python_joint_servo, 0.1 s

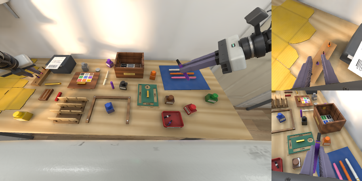R joints 81 80 -71 119 -66 59 -30, 441 -208 182, 30 64 -71, 90 -43 0, 12. L joints 109 78 -123 87 -116 55 61, 535 620 54, 44 37 -82, 64 -77 0, 26. Torso joints 297. Base. Head 0 56. Camera 141 0 454, 56 0 -83, 0 -100 0
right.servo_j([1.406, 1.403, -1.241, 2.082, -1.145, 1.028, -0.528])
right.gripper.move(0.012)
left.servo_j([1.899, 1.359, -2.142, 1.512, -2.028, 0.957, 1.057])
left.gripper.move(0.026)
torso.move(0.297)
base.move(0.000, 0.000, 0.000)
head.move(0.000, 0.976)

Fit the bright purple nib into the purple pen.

right.gripper.move(0.000)
left.servo_j([1.870, 1.353, -2.149, 1.506, -2.042, 0.925, 1.078])
head.move(-0.002, 0.976)
